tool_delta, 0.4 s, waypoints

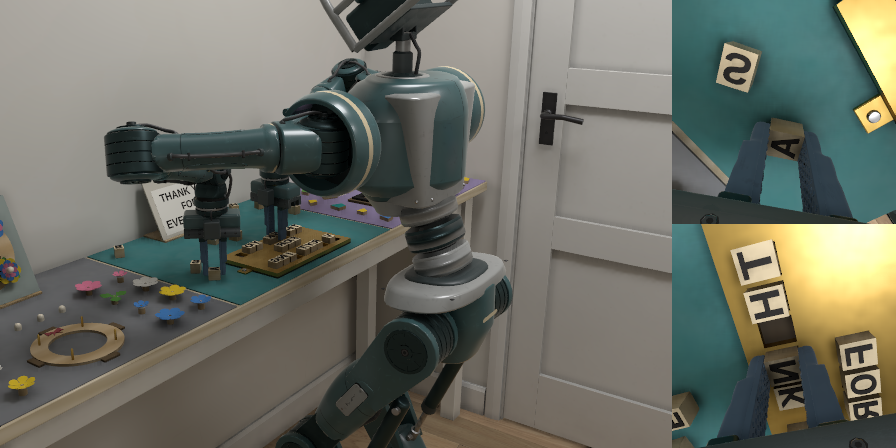R -135 580 1697, 0 100 1, 82 0 -57, 23. L -247 586 1488, 0 100 0, 99 0 13, 23. Base. Camera 609, 0 31 95, 100 0 0

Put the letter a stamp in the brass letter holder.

R500500498500500500513 L500500484500500500490 B500500500
